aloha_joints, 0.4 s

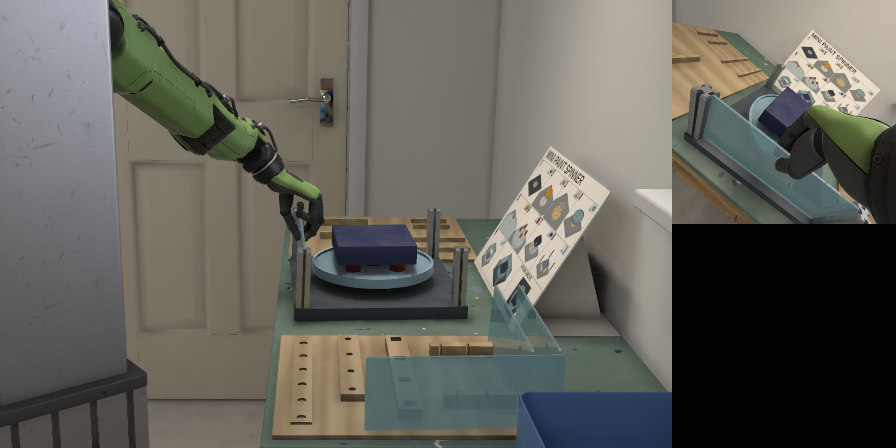R joints 32 49 30 -72 86, 360 -732 123, -3 -4 -100, -46 -89 5, 0, tips 14 37 124, 24 53 126, 7 51 125, -10 43 55. Torso joints 802. Base. Camera -1062 302 627, 76 -60 -27, -62 -79 1
[0.566, 0.861, 0.517, -1.249, 1.507, 0.00, 0.014, 0.037, 0.124, 0.024, 0.053, 0.126, 0.007, 0.051, 0.125, -0.010, 0.043, 0.055, 0.802, 0.000, 0.000, 0.000]

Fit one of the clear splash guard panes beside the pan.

[0.567, 0.860, 0.515, -1.245, 1.507, 0.04, 0.014, 0.035, 0.124, 0.024, 0.056, 0.126, 0.006, 0.053, 0.125, -0.010, 0.043, 0.055, 0.802, 0.000, 0.000, 0.001]
